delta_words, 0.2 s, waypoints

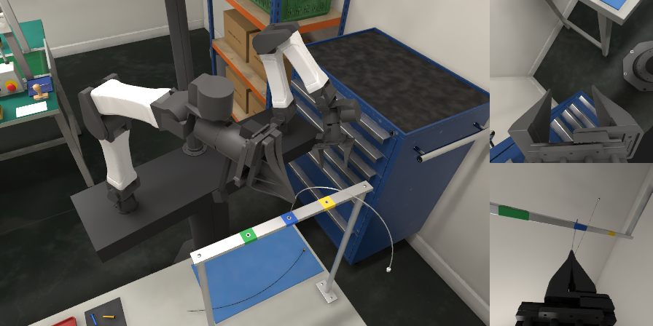R 74 457 375, 80 12 -58, 56 16 81, 0. L 294 839 817, 18 86 -47, -89 35 29, 75. Camera 951, 0 71 71, 100 0 0

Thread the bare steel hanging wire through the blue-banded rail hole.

R down 5 tipleft 1 L right 0
